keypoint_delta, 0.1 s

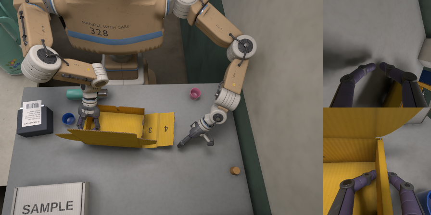R -244 935 210, -11 68 -72, -99 -2 13, 2, tips 0 -7 144, 0 12 145. L 182 916 166, -51 77 -39, -60 -64 -47, 7, tips 0 13 145, 0 -10 145. Base. Camera 960, 9 93 35, 99 -10 0

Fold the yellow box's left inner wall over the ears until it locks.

R499502500496499500504499499t500526484i500458469 L494493516499495491507505499t500503501i500495501 B500500500
